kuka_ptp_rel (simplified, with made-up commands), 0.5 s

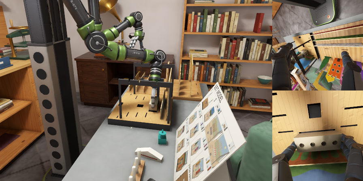R joints -31 20 59 -34 -100 -58, 502 -41 53, 0 0 -100, 1 100 0, 110, tips 0 -62 146, 12 65 147, -12 64 147. L joints 47 -7 125 7 -106 -151, 318 379 249, 0 -56 -83, 36 77 -53, 126, tips 0 75 146, 12 -74 147, -12 -75 147. Torso joints 783. Base. Camera 615 -1064 529, -19 91 -38, 98 21 0

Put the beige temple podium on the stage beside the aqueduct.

R: PTP_REL {A1 0.79, A2 -0.19, A3 0.09, A4 0.54, A5 0.57, A6 -1.41}
R: GRIP(95.2)
